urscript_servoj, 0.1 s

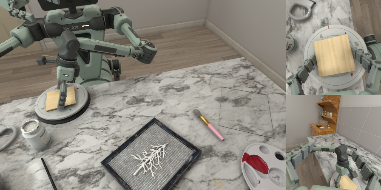R joints 80 43 -19 131 -94 75 38, 427 -43 335, 56 81 -19, 81 -58 -10, 116. L joints 81 16 -59 92 -92 94 -12, 536 -90 38, 3 -43 -90, -100 -8 0, 109. Torso joints 143. Camera 1149 115 549, -71 15 -68, 25 97 -4
servoj([1.3983, 0.7480, -0.3375, 2.2920, -1.6419, 1.3042, 0.6594]) # right
rq_move(0) # right
servoj([1.4222, 0.2768, -1.0368, 1.6096, -1.6118, 1.6345, -0.2093]) # left
rq_move(16) # left
set_torso([0.143])

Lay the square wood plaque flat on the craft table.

servoj([1.4294, 0.2747, -1.0335, 1.6063, -1.6068, 1.6395, -0.2076]) # left
rq_move(36) # left
